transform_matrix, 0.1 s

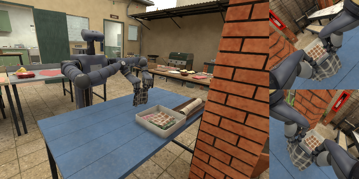R 533 49 189, 5 16 -99, 99 12 7, 0, tips 14 41 125, 22 51 126, 2 51 127, -13 47 122, -28 49 110. L 546 140 189, 0 -17 -99, -92 40 -7, 0, tips 16 -37 125, 21 -50 126, 9 -51 127, -13 -47 121, -27 -49 109. Base. Camera 1106 -750 529, -56 76 -32, 79 61 4
right matrix: -0.130 0.990 0.050 0.533 0.980 0.121 0.158 0.049 0.150 0.069 -0.986 0.189; gripper: 0.000; thumb: 0.014 0.041 0.125; index: 0.022 0.051 0.126; middle: 0.002 0.051 0.127; ring: -0.013 0.047 0.122; little: -0.028 0.049 0.110
left matrix: -0.403 -0.915 0.003 0.546 -0.903 0.397 -0.168 0.140 0.152 -0.070 -0.986 0.189; gripper: 0.000; thumb: 0.016 -0.037 0.125; index: 0.021 -0.050 0.126; middle: 0.009 -0.051 0.127; ring: -0.013 -0.047 0.121; little: -0.027 -0.049 0.109
base: 0.000 0.000 0.000

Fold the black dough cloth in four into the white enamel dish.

right matrix: -0.130 0.990 0.051 0.534 0.980 0.121 0.158 0.049 0.151 0.070 -0.986 0.189; thumb: 0.021 0.082 0.101; index: 0.018 0.025 0.113; middle: 0.005 0.036 0.119; little: -0.028 0.049 0.109
left matrix: -0.403 -0.915 0.003 0.547 -0.903 0.397 -0.167 0.140 0.152 -0.070 -0.986 0.188; thumb: 0.021 -0.078 0.101; index: 0.018 -0.027 0.114; middle: 0.005 -0.037 0.119; ring: -0.013 -0.047 0.122
